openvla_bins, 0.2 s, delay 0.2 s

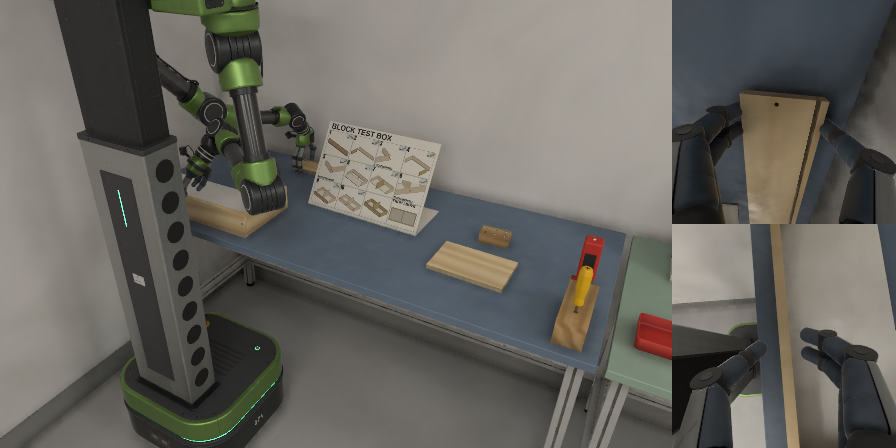R -475 -115 1763, -39 59 70, 51 -49 70, 36, tips 0 -27 146, 12 26 147, -12 26 146. L -124 -245 2190, 0 87 50, 50 -43 75, 78, tips 0 46 145, 12 -49 146, -12 -49 146. Base. Camera 905, -1 -86 -50

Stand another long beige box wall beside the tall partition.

128 128 128 128 128 128 73 128 128 128 128 128 128 128 128 128 109 123 137 128 128 128 128 128 128 128 128 128 128 128 128 128 128 128 128
